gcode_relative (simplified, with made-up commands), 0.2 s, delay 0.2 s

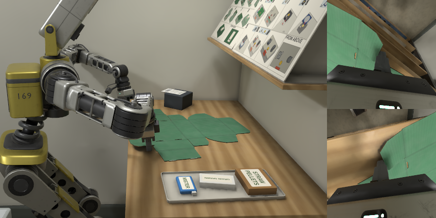R 358 -160 797, 18 24 -96, 18 95 27, 0. L 373 229 797, 16 -25 -95, -12 96 -27, 0. Base. Camera 5 -1335 1356, 31 90 -31, 95 -31 3

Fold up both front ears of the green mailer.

T1 G91 G1 X-1.2 Y13.1 Z15.4 A5.3 B-0.3 C-0.1 S0.0
T2 G91 G1 X-1.3 Y-12.8 Z15.2 A-5.5 B0.4 C-0.4 S0.0
